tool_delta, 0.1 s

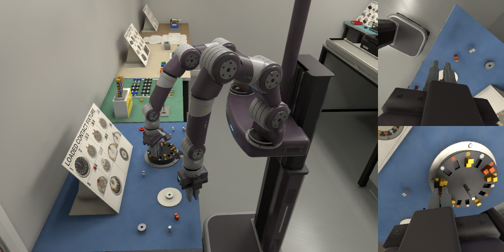R -158 816 976, 1 100 0, 47 0 88, 7. L 13 756 665, 0 100 0, -92 0 -39, 14. Base. Camera 877, 0 56 83, 100 0 0

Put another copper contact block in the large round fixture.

R500500500500500500510 B500500500
